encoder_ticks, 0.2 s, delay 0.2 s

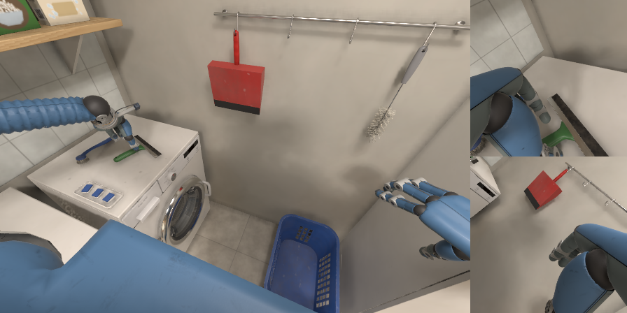R joints 154 77 -10 138 -38 25 -83, 534 -321 144, 56 7 -82, 57 69 45, 154, tips 26 -17 196, 37 167 198, 7 168 200, -22 168 194. L joints 75 89 87 101 47 59 -87, 586 777 68, 13 -7 -99, -50 -87 0, 33, tips 26 -34 198, 27 -116 200, 11 -70 120, -18 -65 106. Torso joints 338. Camera 94 33 657, 68 27 -68, 37 -93 0
3797,2920,1938,3622,1611,2331,1106,154,26,-17,196,37,167,198,7,168,200,-22,168,194,2905,3059,3035,3196,2581,2721,1053,33,26,-34,198,27,-116,200,11,-70,120,-18,-65,106,338

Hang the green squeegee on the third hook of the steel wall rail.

3797,2920,1938,3622,1611,2331,1107,154,26,-17,196,37,167,199,7,168,200,-22,168,194,2903,3049,3030,3194,2569,2758,1114,33,26,-34,197,26,-116,200,11,-70,120,-18,-65,106,338
